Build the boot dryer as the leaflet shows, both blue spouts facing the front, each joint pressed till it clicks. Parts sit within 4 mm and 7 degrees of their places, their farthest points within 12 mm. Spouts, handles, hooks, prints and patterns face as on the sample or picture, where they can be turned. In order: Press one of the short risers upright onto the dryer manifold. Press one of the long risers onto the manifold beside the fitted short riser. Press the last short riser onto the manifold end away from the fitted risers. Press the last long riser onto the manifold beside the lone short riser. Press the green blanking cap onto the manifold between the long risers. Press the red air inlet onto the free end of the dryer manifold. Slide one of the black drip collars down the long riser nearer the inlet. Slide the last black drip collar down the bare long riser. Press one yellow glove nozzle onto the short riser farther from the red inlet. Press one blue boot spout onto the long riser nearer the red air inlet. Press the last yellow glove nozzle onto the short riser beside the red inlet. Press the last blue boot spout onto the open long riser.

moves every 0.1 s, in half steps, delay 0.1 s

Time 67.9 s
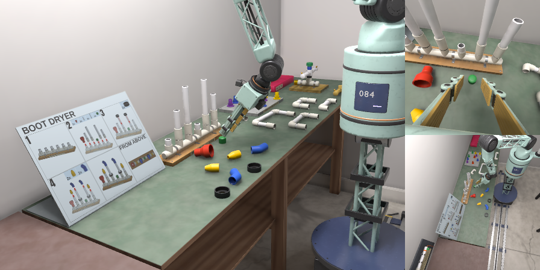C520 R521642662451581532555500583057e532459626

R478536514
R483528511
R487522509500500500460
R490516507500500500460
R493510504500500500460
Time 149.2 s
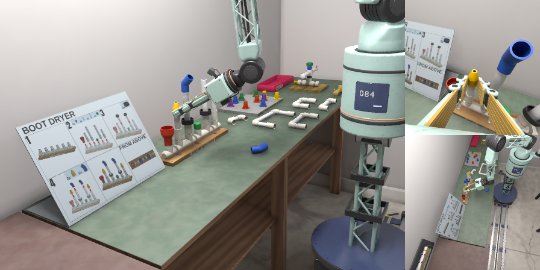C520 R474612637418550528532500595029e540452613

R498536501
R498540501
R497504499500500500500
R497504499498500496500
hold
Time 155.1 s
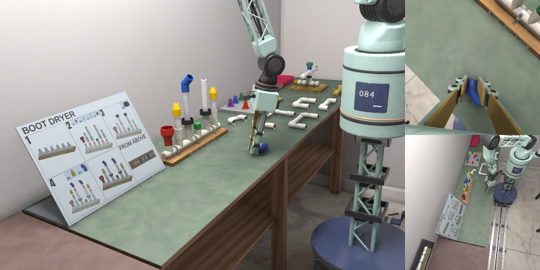C520 R545651632480598499494500600031e534454625

hold
hold
hold
R498484501501502502500
R493468504503506501500
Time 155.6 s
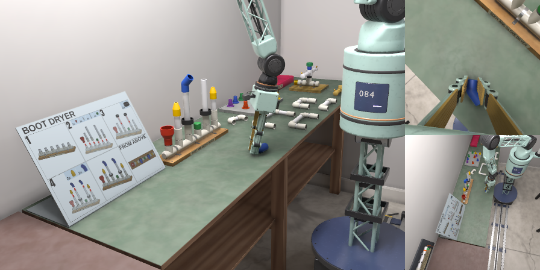C520 R545652632480598499494500600029e534454625

R485454510504514496500
R474452515506524490500
R467450519504532487500
R463450521500536487500
R461450524496536488500
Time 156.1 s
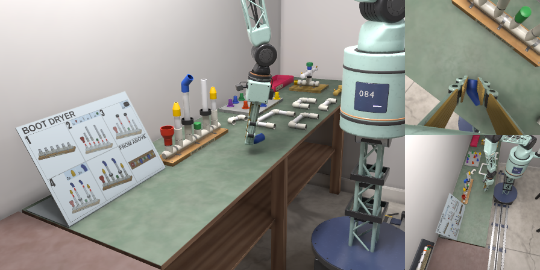C520 R540641635485599504510497599029e542440628

R460452527494536488500
R465456524491532491500
R468462521490528494500
R468462521490528494500
R465456524487530493500
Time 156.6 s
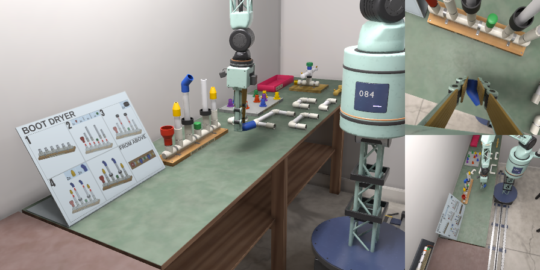C520 R531629641495600501540501592029e547427642

R463452528485532492500
R459450530482534491500
R462450531480534492500
R462452531478534493500
R464452531477532494500
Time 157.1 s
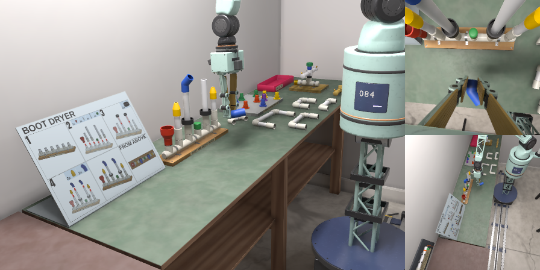C520 R522617648501599488565508575029e552419659

R467454532475532495500
R468456534475532495500
R471456535473530496500
R472458534473530496500
R473462536471530497500
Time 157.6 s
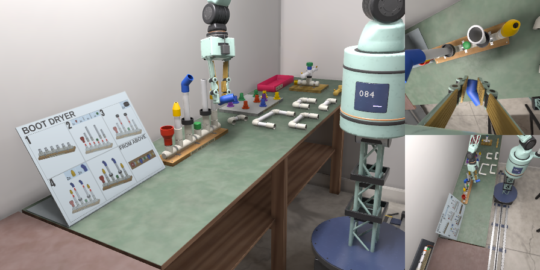C520 R514604657500594467585517550029e556414679

R477464534471528497500
R477466534471528497500
R479468533469528496500
R483470533469526496500
R483472533468526498500
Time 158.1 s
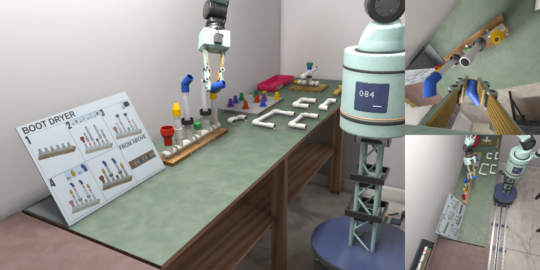C520 R507594666492584446595523521029e559415698

R485474532468526498500
R486476530468526498500
R488480529468524498500
R489482528466524499500
R490486525466524499500
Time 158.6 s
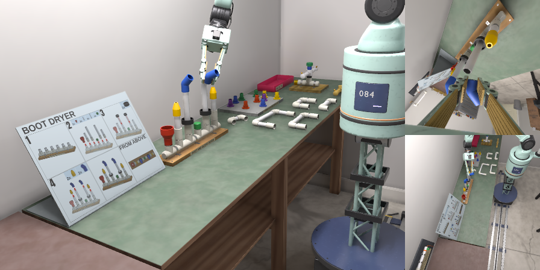C520 R503587674479567429597522492029e561421716

R492488524465524497500
R495490521465524497500
R496494518466524499500
R495496516467522501500
R496498515469520500500
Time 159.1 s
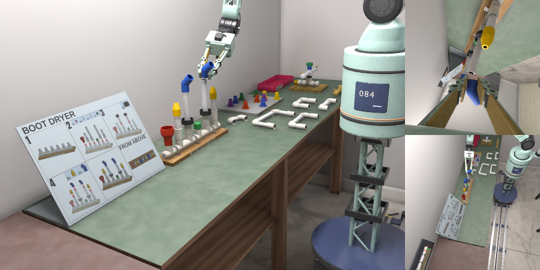C520 R501583681462545419593514465029e560432733

R498502514470518499500
R498504510475518499500
R498508505479514499500
R499512503484510499500
R499514503488506499500
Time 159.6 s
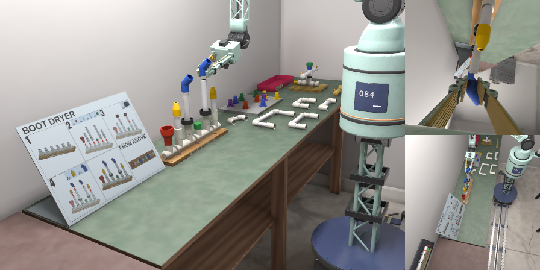C520 R500583684449525418585504448029e558445743

R501516502493504499500
hold
hold
hold
R500502500
